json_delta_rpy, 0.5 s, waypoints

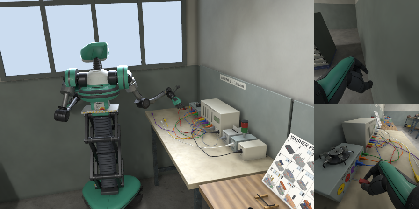R 237 -726 66, 9 -57 -81, -99 -15 0, 2, tips 15 34 125, 16 58 126, 7 45 63, -10 43 56, -22 42 51. L 282 364 100, 57 15 -81, 27 -96 2, 13, tips 15 -27 125, 15 -66 125, 6 -43 74, -10 -40 66, -22 -39 60. Base. Camera -2094 -369 850, 95 -4 -30, -6 -100 -5

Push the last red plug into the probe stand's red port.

{"right": {"position": {"x": 0.2, "y": -7.1, "z": -9.3}, "rotation": {"roll": 0.0, "pitch": -0.2, "yaw": 0.2}, "grip": 0.00, "thumb": {"thumb_x": 3.7, "thumb_y": 12.7, "thumb_z": -4.2}, "index": {"index_x": 2.7, "index_y": -14.4, "index_z": -5.7}, "middle": {"middle_x": -0.1, "middle_y": 0.2, "middle_z": 0.8}, "ring": {"ring_x": -0.1, "ring_y": 0.2, "ring_z": -0.2}, "little": {"little_x": 0.4, "little_y": 0.1, "little_z": 0.1}}, "left": {"position": {"x": -0.4, "y": 0.3, "z": 0.1}, "thumb": {"thumb_x": 0.2, "thumb_y": -0.1, "thumb_z": -0.5}, "index": {"index_x": -0.1, "index_y": 0.1, "index_z": -0.1}, "middle": {"middle_x": -0.1, "middle_y": 0.0, "middle_z": 0.1}, "ring": {"ring_x": 0.0, "ring_y": 0.0, "ring_z": -0.3}, "little": {"little_x": 0.4, "little_y": 0.0, "little_z": -0.4}}, "base": {"forward": 0.0, "left": -0.1, "turn_left": 0.0}}
